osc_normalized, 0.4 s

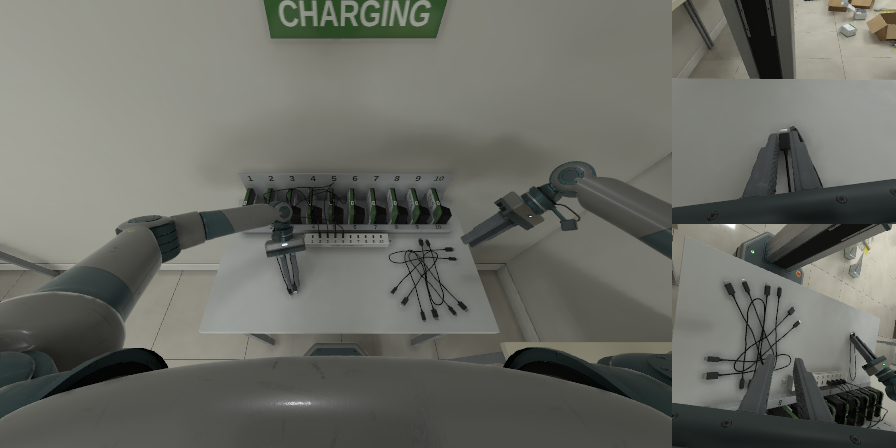R 456 -399 220, -15 55 -82, 0 83 56, 28. L 396 148 24, -69 -15 -71, -22 98 1, 17. Base. Head 0 56. Camera 126 -2 804, 56 0 -83, 0 -100 0

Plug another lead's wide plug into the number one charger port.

[0.000, 0.000, 0.000, 0.000, 0.000, 0.000, 0.57, -0.002, -0.003, -0.008, 0.006, 0.002, -0.001, 0.79, 0.000, 0.000, 0.000, 0.000, 0.000]
